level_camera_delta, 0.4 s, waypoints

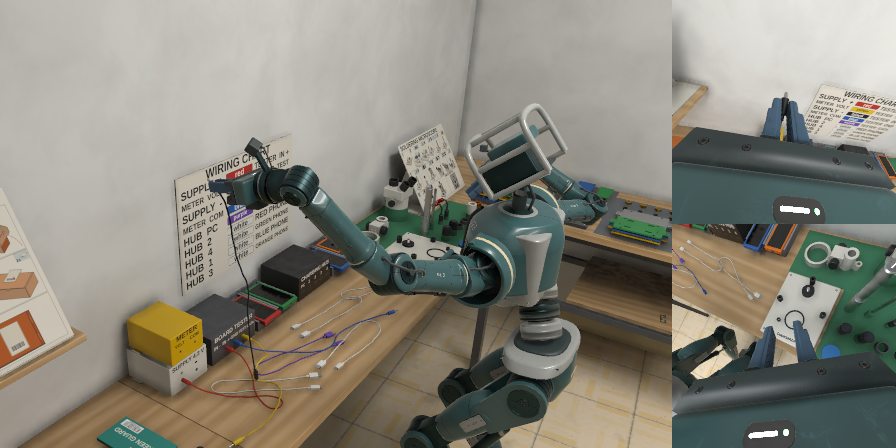R 491 828 2045, -67 74 -5, -7 1 100, 26. L -219 508 1241, -82 24 52, 54 1 84, 9. Base. Camera 1087, 2 43 90, 100 -4 0

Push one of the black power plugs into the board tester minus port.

R500500500 L564647524485499475491 B500500500
